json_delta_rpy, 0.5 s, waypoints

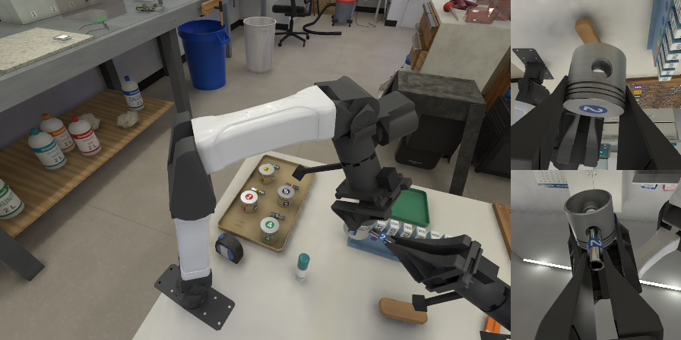R 273 -46 210, 15 96 22, -98 18 -10, 14. L 287 28 225, -5 -53 -85, 97 -22 8, 51. Camera -89 42 651, 63 37 -68, 51 -86 0

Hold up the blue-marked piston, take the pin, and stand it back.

{"right": {"position": {"x": 1.5, "y": 5.0, "z": -0.3}, "rotation": {"roll": 0.0, "pitch": 0.2, "yaw": -0.3}, "grip": 0.05}, "left": {"position": {"x": 0.0, "y": -0.1, "z": 0.0}, "grip": 0.55}}
